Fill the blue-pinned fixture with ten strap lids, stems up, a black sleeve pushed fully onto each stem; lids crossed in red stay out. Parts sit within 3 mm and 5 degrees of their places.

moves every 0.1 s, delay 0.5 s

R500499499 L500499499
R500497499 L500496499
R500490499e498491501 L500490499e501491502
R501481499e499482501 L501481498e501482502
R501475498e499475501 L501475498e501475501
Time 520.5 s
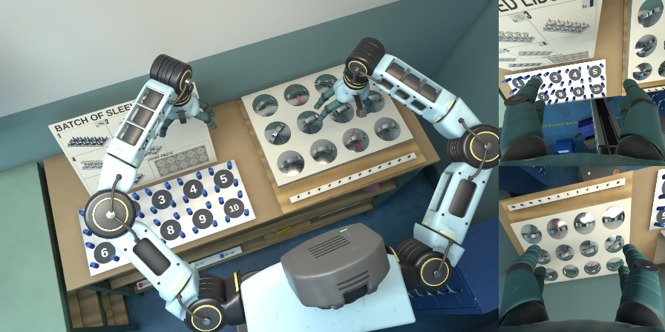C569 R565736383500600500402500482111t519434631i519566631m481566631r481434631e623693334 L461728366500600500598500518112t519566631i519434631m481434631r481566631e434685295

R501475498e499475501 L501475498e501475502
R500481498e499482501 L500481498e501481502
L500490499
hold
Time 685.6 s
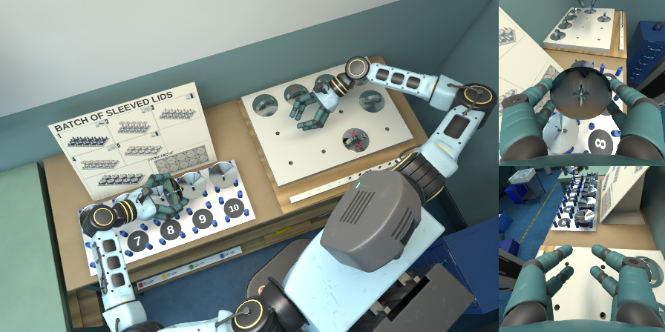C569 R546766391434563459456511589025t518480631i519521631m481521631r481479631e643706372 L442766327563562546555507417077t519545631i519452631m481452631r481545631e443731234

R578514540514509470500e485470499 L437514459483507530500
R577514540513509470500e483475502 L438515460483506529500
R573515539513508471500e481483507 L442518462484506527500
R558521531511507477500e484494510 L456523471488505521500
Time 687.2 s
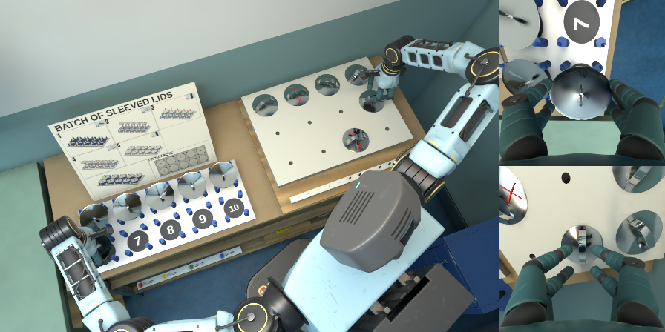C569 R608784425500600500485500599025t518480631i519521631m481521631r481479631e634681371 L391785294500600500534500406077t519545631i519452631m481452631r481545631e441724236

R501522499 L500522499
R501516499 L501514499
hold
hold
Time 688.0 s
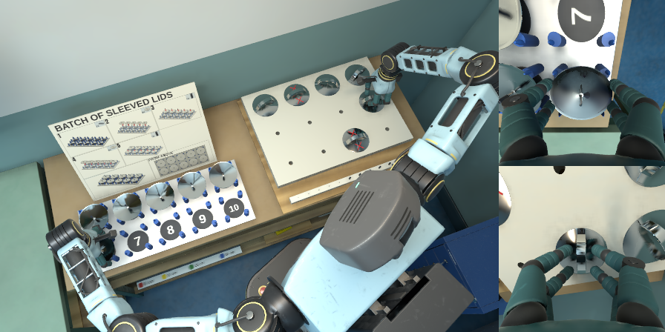C569 R608794425500600500485500599025t518480631i519521631m481521631r481479631e635688374 L390796294502600500533500406077t519545631i519452631m481452631r481545631e441728239

Rt500506500i500496500m500496500r500505500 Lt500501500i500499500m500499500r500501500
Rt500506499i500496500m500496500r500505500 Lt500503500i500497500m500497500r500503500
Rt500506500i500496500m500496500r500505500 Lt500505500i500496500m500495500r500505500
Rt500506500i500496500m500496500r500505500 Lt500507500i500495500m500495500r500506500
Rt500505500i500496500m500496500r500505500 Lt500505500i500497500m500497500
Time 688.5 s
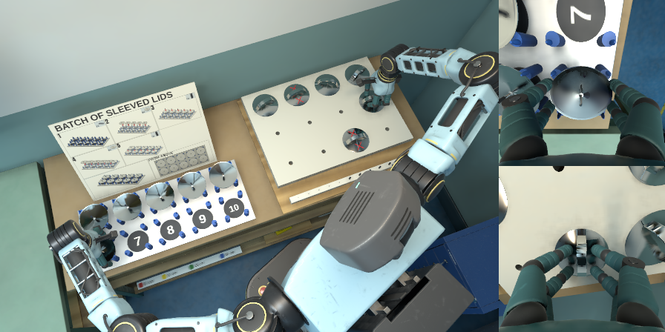C569 R608794425500600500485500599021t518482632i519520631m481519631r481481631e635689374 L390796294501600500533500406077t519545631i519452631m481452631r481545631e441728239

Rt500505500i500496500m500496500r500505500 Lt500502500i500501500m500501500r500502500
Ri500496500m500496500r500505500 Li500501500
Ri500496500m500495500r500505500 Lt500499500
Rt500504498i500496498m500495498r500505497
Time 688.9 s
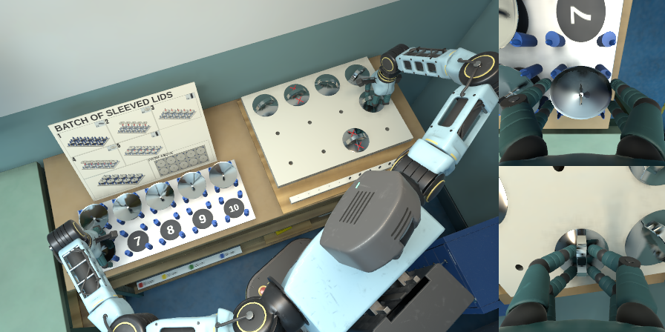C569 R608794425500600500485500599009t518490631i519515631m481514631r481487631e635689374 L390796294501600500533500406085t519549631i519448631m481448631r481549631e441728239

Rt500511494i500484492m500484492r500516491
Rt500518489i500475485m500475485r500525484
Rt500519489i500472483m500473483r500527483
R500498499
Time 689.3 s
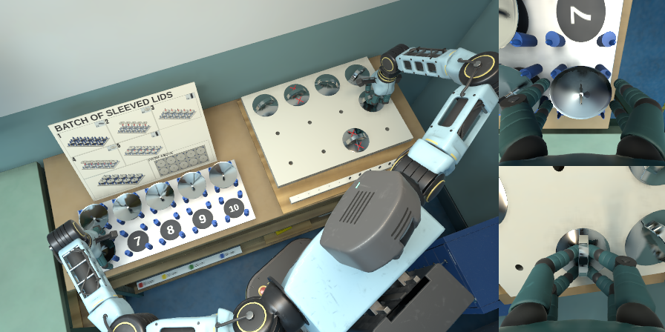C569 R608794425500600500485500599001t518495632i519511631m481511631r481492632e635689374 L390796294501600500533500406089t519553631i519447631m481447631r481552631e441728239

R500493499i500474484r500525484 L500495499
R500485499t501516490r500524484 L500488499
R500474499 L500478499
R497465497499500501500e498477491 L503470501501499498500
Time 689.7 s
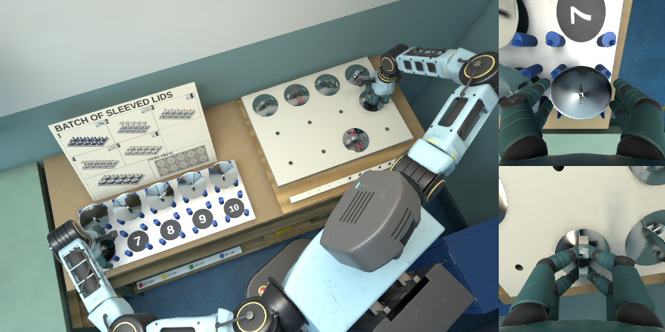C569 R608794425500600500485500599000t518498629i519508629m481507629r481496629e635689374 L391796294501600500533500406089t519552631i519447631m481448631r481552631e441728239

R481466488497498507500e501481490 L516470508504498493500
R461472477493496513500 L530474517508497487500
R445479468491494519500 L543479524511496481500e499497498
R436481463489493523500 L550480529513496478500
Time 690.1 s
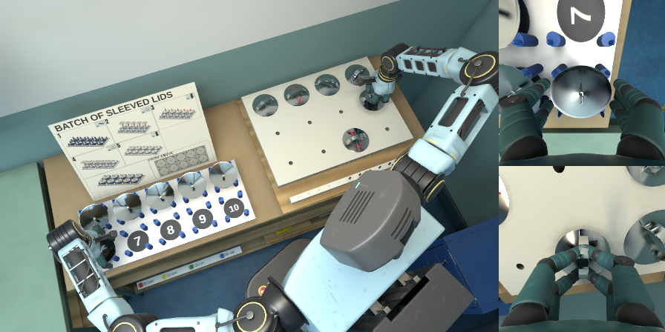C569 R608792425500600500485500599000t518499629i519508629m481507629r481497629e635686373 L390794294501600500533500406089t519552631i519447631m481448631r481552631e441727238

R431482461489492525500 L554480531513495476500
R429482460488492525500e511522501 L555479531514495476500
R429482459488492525500e509526504 L556479531514495475500
R428482459488492526500e508533506 L556480531515495475500
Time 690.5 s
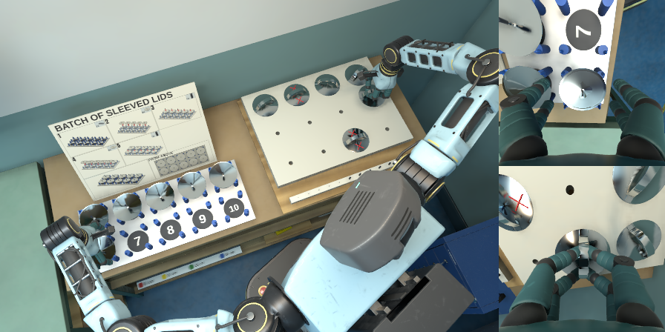C569 R603783423495600498483501599000t518499629i519508629m481507629r481497629e636681371 L394786297507600504535501406089t519552631i519447631m481448631r481552631e441725237

R428482460488493526500e507542508 L556480532514495475500
R428483459488493526500 L556480532514495475500
R429483459488493526500 L556480532515495475500
R430483460488493526500 L556481532515495475500
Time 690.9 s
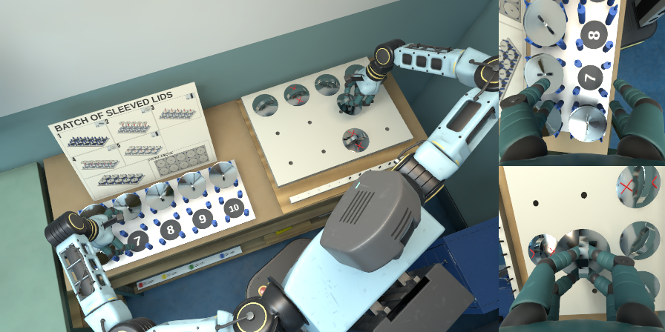C569 R579777409469593483473508596000t518499629i519508629m481507629r481497629e640686370 L413779308532593520542506409089t519552631i519447631m481448631r481552631e441726235

R429482461488493526500 L556481532515495475500
R428482461489493526500 L556480532515495475500e506517500
R427482460489493526500 L556481532515495474500e507518501
R426483459489493526500 L556481532515495474500
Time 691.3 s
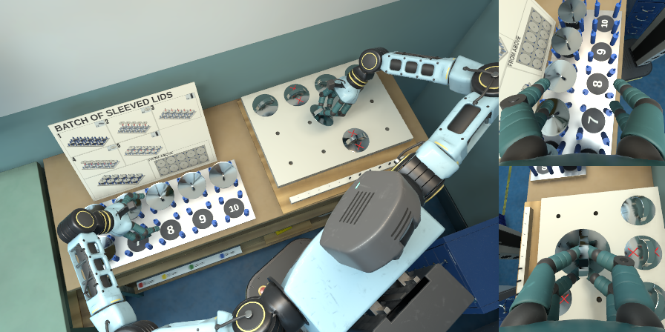C569 R555771396447579468462512592000t518499629i519508629m481507629r481497629e642702372 L431772319552577535548507413089t519552631i519447631m481448631r481552631e442729234

R426483459489493526500r500523485 L556481532514495475500
R427483459489493526500 L557481531514494475500
R429484459488493526500 L553484530514494475500
R433486460488493526500m500474483 L548487528514494476500
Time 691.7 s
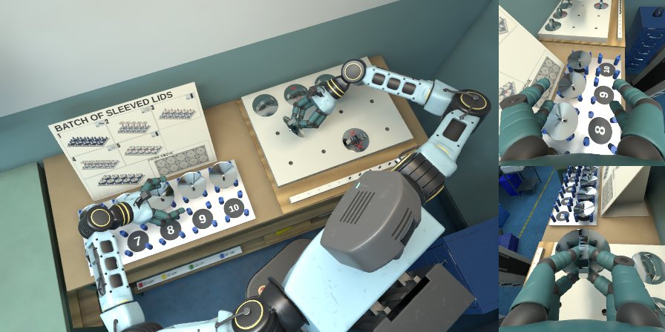C569 R533766384432557455452512587000t518499629i519508629m481507629r481497629e636733372 L449766330567555549555508417089t519552631i519447631m481448631r481552631e444735233

R446490466489493524500e445535482 L537492523512495480500
R461494474491495520500 L526495517510496484500
R478498483494497513500 L516498510
R490499491
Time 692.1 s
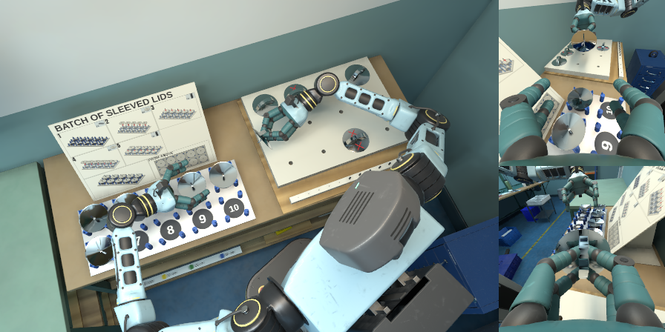C569 R509760371424531443442507581000t518499629i519508629m481507629r481497629e618752370 L467759341576528559561504421089t519552631i519447631m481448631r481552631e448742235

R497500496499500503500
hold
hold
hold
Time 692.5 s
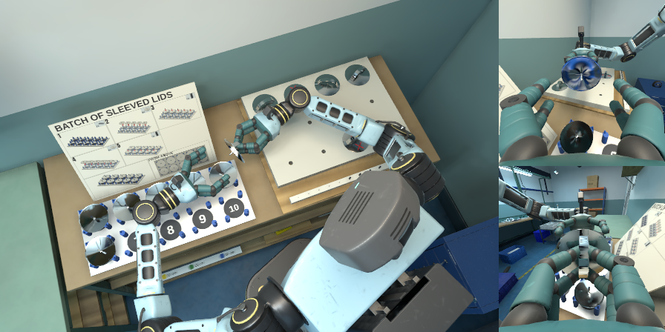C569 R492756360424505435435501576000t518499629i519508629m481507629r481497629e603762365 L478756348576504565565501424089t519552631i519447631m481448631r481552631e453751238

L508499507500499498500t500503500i500498500m500498500r500503500
L515499514500498497500
L521499519t500502500m500498500r500502500
L521498519e503504515
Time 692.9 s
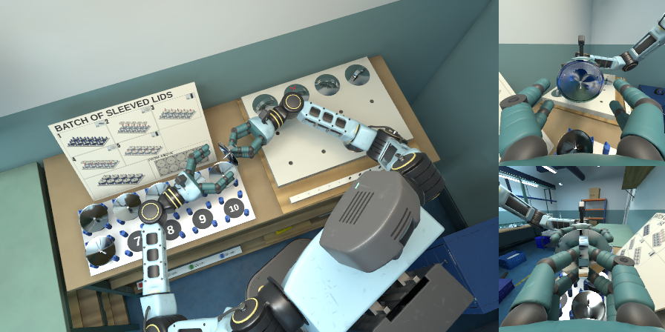C569 R490756359425500434434500575000t518499629i519508629m481507629r481497629e602763364 L479756349575500566566500425089t519552631i519447631m481448631r481552631e454751238

L516499513499499499500
L509499507
L504499502
hold
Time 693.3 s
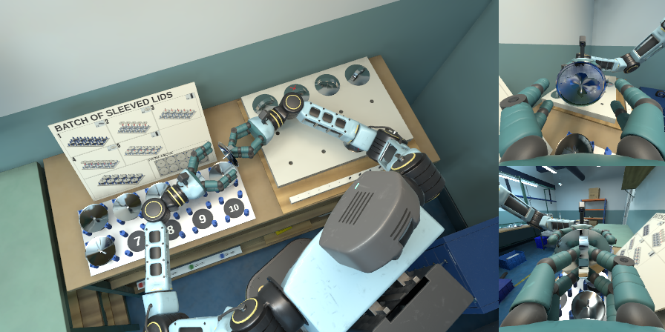C569 R490756359425500434434500575000t518499629i519508629m481507629r481497629e602763364 L482756352575499567567499425093t519555631i519446631m481446631r481554631e455753240

hold
Lt500494500i500505500m500505500r500495500
hold
Lt500494500i500505500m500505500r500495500
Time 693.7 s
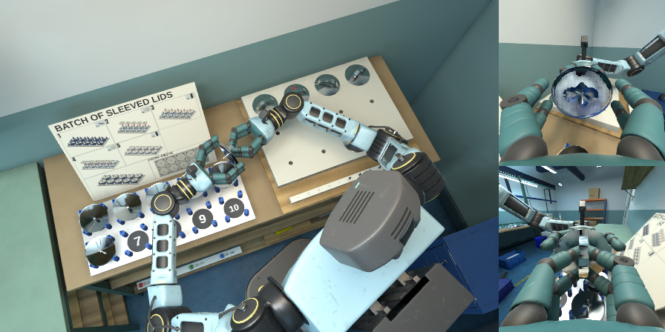C569 R490756359425500434434500575000t518499629i519508629m481507629r481497629e602763364 L486756356574498567567497426093t519555631i519446631m481446631r481554631e455753243

Lt500494500i500505500m500505500r500495500
Lt500494500i500505500m500505500r500495500
Lt500499500i500505500m500505500r500495500
Lt500497500i500503500m500503500r500497500
Lt500494501i500508501m500508501r500492501
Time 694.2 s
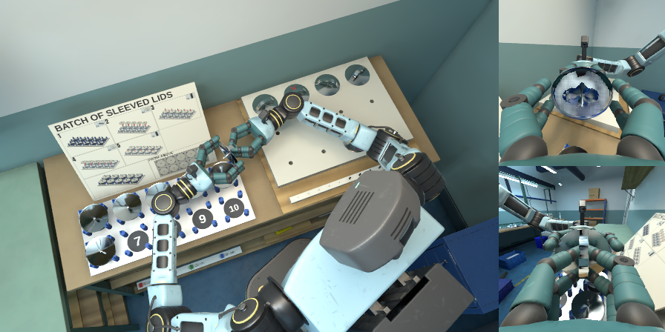C569 R490756359425500434434500575000t518499629i519508629m481507629r481497629e602763364 L486756356574499567567497426082t519549631i519450631m481451631r481550631e455753243

Lt500489500i500513500m500514500r500486500
Lt500489500i500515500m500515500r500485500
Li500514500m500515500
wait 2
Rt500508496i500486493m500486493r500512494
Rt500501500i500500499m500499500r500499500
Rt500498500i500502500m500502500r500498500
Rt500496500i500503500m500504500r500496500
Rt500486500i500509500m500511500r500489500
Rt500482501i500514501m500515501r500484501
Rt500486501i500513501m500511501r500487501
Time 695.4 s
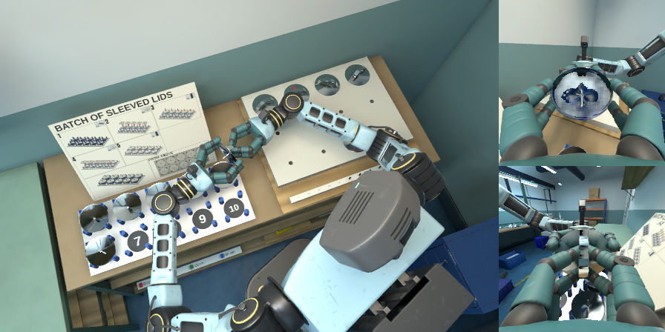C569 R490756359425500434434500575000t518498630i519509630m481508630r481496629e602763364 L486756356574499567567497426075t519545631i519454631m481453631r481547631e455753243

Rt500494501i500504501m500504501r500493501
Ri500498500
Ri500497500
R503500501m500499500 L500499498
